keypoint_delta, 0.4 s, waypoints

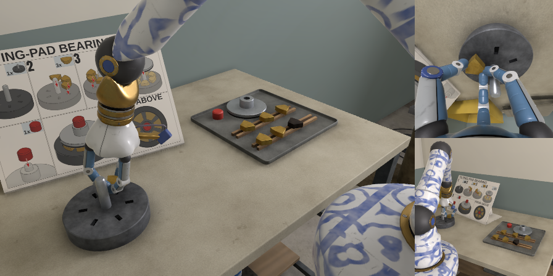R -199 414 505, -24 97 -1, -24 -7 -97, 18, tips 0 -39 146, 6 2 146, -4 2 144. Base. Camera 479, -1 53 85, 100 3 0

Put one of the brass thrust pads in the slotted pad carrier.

R500510500501500504499500496t500515496i482491487m514493490 B500500500
